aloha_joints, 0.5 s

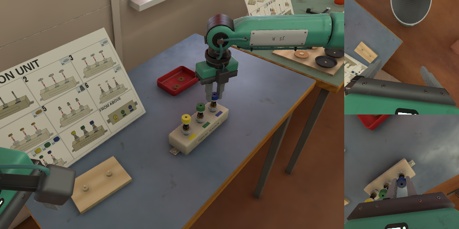R joints 64 104 -65 111 -84 88 63, 373 -611 101, 0 0 -100, -82 -57 0, 24. L joints 115 12 -88 85 -65 99 -104, 537 -40 306, 0 0 -100, 0 100 0, 110. Torso joints 572. Base. Camera 326 34 636, 20 -70 -69, -97 -24 -3
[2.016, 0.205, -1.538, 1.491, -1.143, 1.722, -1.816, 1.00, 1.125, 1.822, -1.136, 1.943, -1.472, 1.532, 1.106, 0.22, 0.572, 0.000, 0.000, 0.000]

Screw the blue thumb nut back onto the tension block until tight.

[2.016, 0.206, -1.537, 1.491, -1.143, 1.722, -1.815, 1.00, 1.117, 1.827, -1.133, 1.943, -1.458, 1.523, 2.202, 0.13, 0.571, 0.000, 0.000, 0.000]
